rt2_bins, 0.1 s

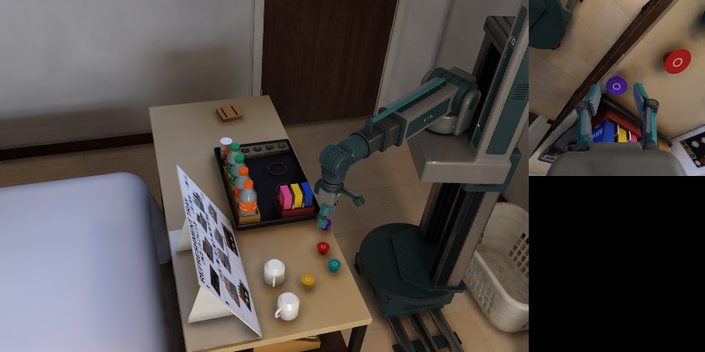R 466 365 50, 0 0 -100, 52 85 0, 54. Base. Camera 703 1532 1225, -3 -75 -66, -100 0 4

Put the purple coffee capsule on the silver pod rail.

0 128 128 125 128 128 128 111 128 128 128
